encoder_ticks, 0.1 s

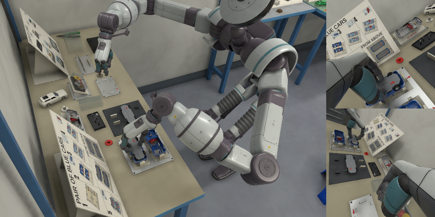R joints 124 61 -79 106 93 -63 -1, 760 -239 143, -1 0 -100, 70 71 0, 0, tips 30 55 100, 26 60 154, 8 55 93. L joints 92 47 -48 114 45 -89 49, 776 197 65, 1 0 -100, -100 1 -1, 27, tips 22 -35 153, 29 -81 154, 6 -83 154. Torso joints 288. Base. Camera 1028 878 998, -35 -62 -70, -90 44 5
3457,2746,1150,3249,3102,1337,2034,0,30,55,100,26,60,154,8,55,93,3096,2579,1502,3347,2560,1032,2608,27,22,-35,153,29,-81,154,6,-83,154,288,0,0,2048

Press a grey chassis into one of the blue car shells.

3457,2746,1149,3249,3102,1337,2034,0,31,54,100,26,59,154,8,54,93,3096,2579,1502,3347,2560,1032,2607,11,22,-40,152,29,-79,154,6,-81,153,288,0,0,2048
